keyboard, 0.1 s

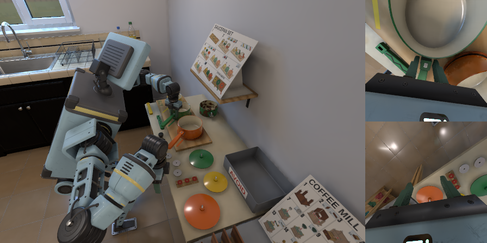R -101 675 456, 0 100 0, 10 0 99, 70. L -68 771 1061, 0 100 0, 85 1 -52, 34. Base. Camera 1602, -1 62 79, 100 1 0

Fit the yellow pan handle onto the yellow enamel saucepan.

L> a1 r6 w1
